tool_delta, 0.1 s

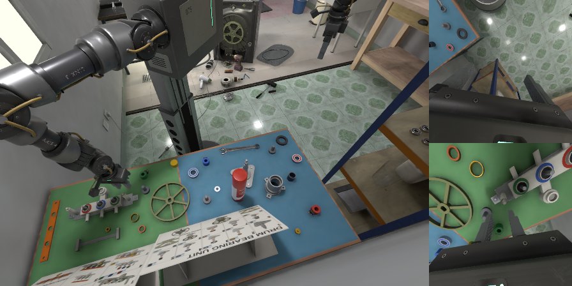R -432 745 333, 0 100 0, -100 0 4, 33. L 446 468 820, 0 100 0, 50 0 87, 110. Base. Camera 852, -5 81 59, 100 6 0

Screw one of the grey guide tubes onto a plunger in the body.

R487470508500500461500 L500500500
